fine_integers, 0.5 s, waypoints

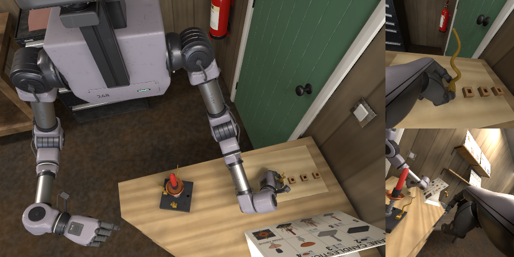R 407 -126 232, 10 54 -84, 40 75 53, 18, tips 15 24 124, 22 69 125, 5 43 74, -11 40 66, -27 37 59. L 296 559 49, 0 74 -67, 97 15 16, 2, tips 12 -35 124, 21 -59 125, 5 -44 68, -11 -40 60, -27 -38 55. Base. Camera 591 128 1100, -51 8 -85, 17 99 -1
40690,-12628,23241,-6600,-29189,-8912,1752,1480,2372,12409,2246,6910,12518,500,4338,7429,-1132,4022,6577,-2700,3739,5919,29612,55945,4937,-15488,-19444,-8606,159,1189,-3465,12368,2148,-5869,12509,500,-4379,6816,-1142,-3996,6004,-2715,-3766,5459,0,0,0

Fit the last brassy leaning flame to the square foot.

40687,-12628,23233,-6603,-29194,-8904,1740,1472,2382,12409,2189,6911,12518,500,4339,7438,-1154,4034,6514,-2731,3741,5854,29570,55951,6775,-15478,-19430,-8601,0,1889,-5765,11468,1958,-3587,11443,500,-4382,6374,-1142,-4096,5704,-2715,-3866,5259,1,-5,2
